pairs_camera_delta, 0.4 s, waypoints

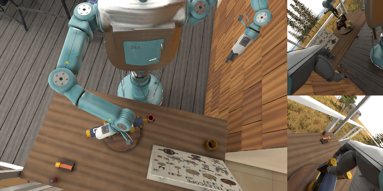R -177 196 868, -3 35 94, -98 18 -10, 23, tips 15 20 125, 16 72 125, 6 44 73. L 462 -209 957, -2 35 94, 56 -77 30, 33, tips 15 -14 124, 15 -80 125, 6 -44 74. Base. Camera 1122, 2 -34 -94

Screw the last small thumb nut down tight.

R: position x=+0 y=+0 z=+0 rotation rx=+1.2 ry=-15.5 rz=-42.5 grip=+1 thumb thumb_x=+0 thumb_y=-1 thumb_z=+0 index index_x=+0 index_y=+0 index_z=+0 middle middle_x=+0 middle_y=+0 middle_z=+1 | L: position x=+0 y=+0 z=+0 grip=+1 thumb thumb_x=+0 thumb_y=+0 thumb_z=+0 index index_x=+0 index_y=+0 index_z=+0 middle middle_x=+0 middle_y=+0 middle_z=+0
